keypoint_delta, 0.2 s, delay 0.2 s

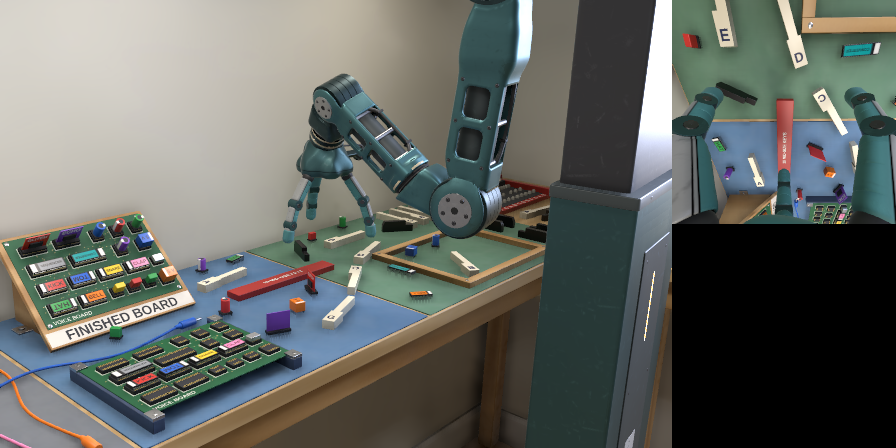R -14 387 1300, 0 100 0, 29 0 -96, 148, tips 0 -84 153, 73 42 152, -73 42 153. Base. Camera 469, 1 28 96, 100 -2 0

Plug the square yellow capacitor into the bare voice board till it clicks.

R511488523516497480492501530t500516499i485492499m515492499 B500500500
